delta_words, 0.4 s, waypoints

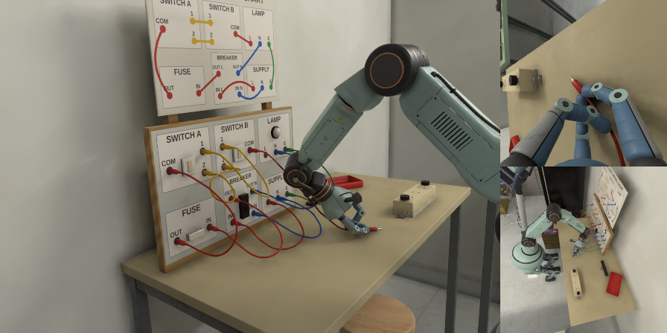R 289 412 1008, 70 71 7, -71 70 -7, 13, tips 0 28 101, 8 1 143, -8 0 143. Base. Camera 425, -1 21 98, 100 6 0

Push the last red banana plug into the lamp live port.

R right 0 close 3t500500501i487498493m513498493 B500500500
